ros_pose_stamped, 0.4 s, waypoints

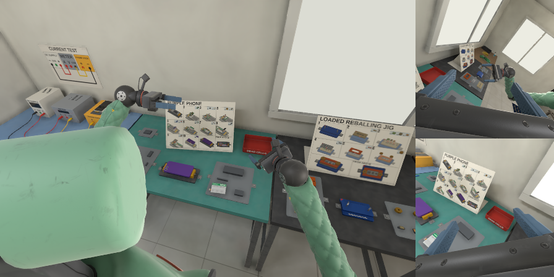R 693 -184 297, 78 52 -36, 63 -66 41, 110. L 688 188 465, 21 -97 -12, -91 -24 33, 110. Base. Camera 50 -183 916, 70 26 -67, 32 -95 -4
right_pose: {position: {x: 0.6929, y: -0.1841, z: 0.2974}, orientation: {x: -0.715, y: -0.412, z: -0.563, w: 0.036}}
right_gripper: {position: 0.1100}
left_pose: {position: {x: 0.6877, y: 0.1876, z: 0.4653}, orientation: {x: 0.654, y: -0.366, z: 0.439, w: 0.495}}
left_gripper: {position: 0.1100}
base: {forward: 0.0000, left: 0.0000, turn_left: 0.000}

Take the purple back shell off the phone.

right_pose: {position: {x: 0.6476, y: -0.0418, z: 0.2491}, orientation: {x: -0.722, y: -0.518, z: -0.449, w: 0.096}}
left_pose: {position: {x: 0.6877, y: 0.1889, z: 0.4652}, orientation: {x: 0.654, y: -0.366, z: 0.439, w: 0.495}}
base: {forward: 0.0000, left: -0.0002, turn_left: 0.000}
